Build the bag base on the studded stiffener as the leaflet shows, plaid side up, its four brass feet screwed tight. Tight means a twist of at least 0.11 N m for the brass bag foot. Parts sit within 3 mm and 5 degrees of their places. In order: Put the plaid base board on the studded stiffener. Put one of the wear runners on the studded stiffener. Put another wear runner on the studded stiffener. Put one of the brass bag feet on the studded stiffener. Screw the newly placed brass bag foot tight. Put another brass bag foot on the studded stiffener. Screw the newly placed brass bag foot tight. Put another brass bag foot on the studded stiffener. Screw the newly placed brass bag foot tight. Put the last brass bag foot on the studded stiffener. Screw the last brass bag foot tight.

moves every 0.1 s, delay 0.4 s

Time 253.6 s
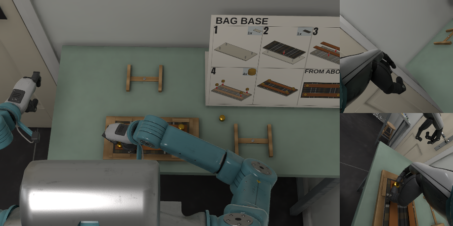C567 R458820362500600500411500545008t519531606i518563608m507545569e546782323 L401796393509591541481542411019t517477606i517430608m506457574e337749304

Rt500506499i499493498
Rt505509498i495491497
Rt506509498i495491497
Rt506506499i496494498
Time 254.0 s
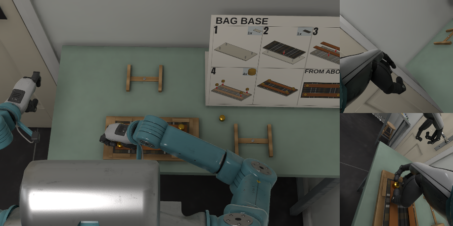C567 R458820362500600500411500545008t509531606i527563608m507545569e546782323 L401796393509591541481542411019t517477606i517430608m506457574e337749304

Rt507506498
Rt508506497i496494496
Ri496494496
Rt508506496i495494496
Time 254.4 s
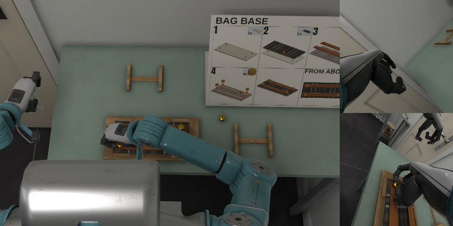C567 R458820362500600500411500545001t508535606i527557608m507545569e546782323 L401796393509591541481542411019t517477606i517430608m506457574e337749304

Rt507507496
Rt507507496i496493496
Rt506507496
hold
